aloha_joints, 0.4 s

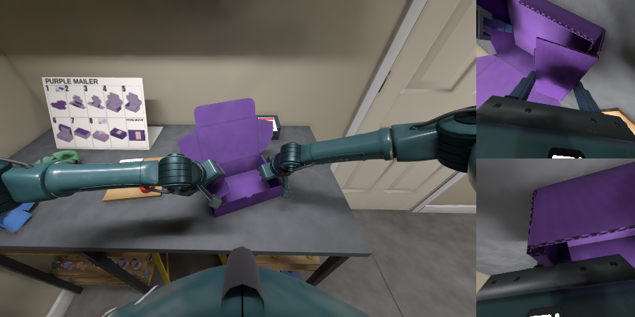R joints 92 27 -123 92 -119 41 -118, 554 -100 19, 45 17 -88, -37 93 -1, 9. L joints 72 42 -92 120 -143 69 -64, 471 91 89, 57 -19 -80, -33 83 -44, 73. Torso joints 406. Base. Head 1 43. Camera 108 2 520, 73 1 -68, 2 -100 0
[1.256, 0.728, -1.599, 2.101, -2.492, 1.207, -1.120, 0.67, 1.598, 0.473, -2.139, 1.599, -2.078, 0.711, -2.060, 0.08, 0.406, 0.000, 0.000, 0.000, 0.017, 0.750]

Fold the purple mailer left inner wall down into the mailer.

[1.287, 0.583, -1.661, 1.968, -2.446, 1.371, -1.191, 0.56, 1.560, 0.475, -2.145, 1.592, -2.171, 0.683, -2.005, 0.06, 0.404, 0.000, 0.000, 0.000, 0.015, 0.747]
